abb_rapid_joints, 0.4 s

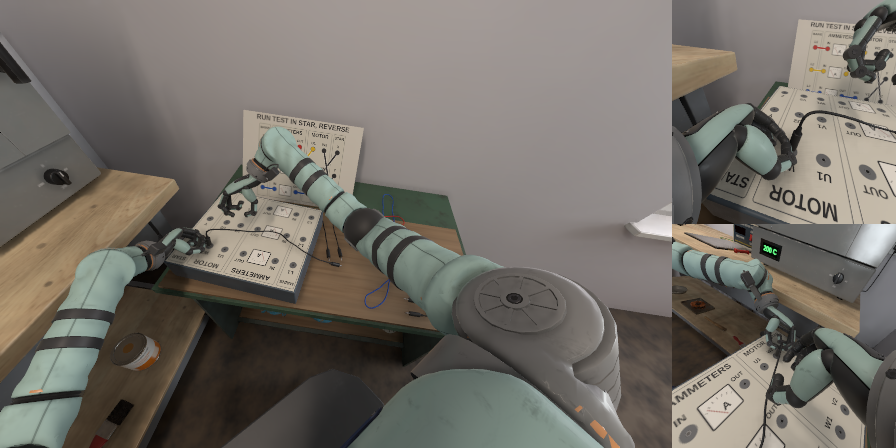R joints 61 23 -11 61 111 -112 11, 580 -105 173, -40 25 -88, 53 85 0, 12, tips 14 22 90, 14 57 92, 5 37 63. L joints 48 15 -22 67 77 -56 36, 611 -9 93, -17 -74 -65, -98 21 1, 0, tips 15 -33 89, 16 -42 90, 5 -36 59. Torso joints 217. Base. Head -36 41. Camera 144 -48 612, 50 -44 -75, -57 -81 9
T_ROB_R: MoveAbsJ [60.9,23.4,-11.1,60.7,111.0,-112.0,11.3], vmax, fine, tool0;
T_ROB_R: g_MoveTo 11.9;
T_ROB_R: Set_thumb [14.1,22.2,90.0];
T_ROB_R: Set_index [14.2,56.6,91.7];
T_ROB_R: Set_middle [5.1,36.8,62.6];
T_ROB_L: MoveAbsJ [48.0,14.6,-21.8,67.0,77.2,-56.5,36.5], vmax, fine, tool0;
T_ROB_L: g_MoveTo 0.0;
T_ROB_L: Set_thumb [14.5,-33.2,89.5];
T_ROB_L: Set_index [16.3,-42.0,89.9];
T_ROB_L: Set_middle [5.2,-36.4,59.4];
Set_torso [216.8];
Set_base [0.0,0.0,0.0];
Set_head [-35.5,41.2];

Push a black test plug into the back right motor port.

T_ROB_R: g_MoveTo 12.0;
T_ROB_R: Set_thumb [14.2,22.0,90.0];
T_ROB_R: Set_index [13.7,56.6,91.6];
T_ROB_R: Set_middle [4.8,36.5,61.9];
T_ROB_L: MoveAbsJ [48.3,14.0,-22.2,66.8,76.4,-56.2,37.0], vmax, fine, tool0;
T_ROB_L: g_MoveTo 9.5;
T_ROB_L: Set_thumb [14.4,-23.5,91.4];
T_ROB_L: Set_index [14.3,-55.8,92.1];
T_ROB_L: Set_middle [5.2,-36.4,60.9];
Set_base [0.1,0.1,0.0];
Set_head [-35.5,41.1];
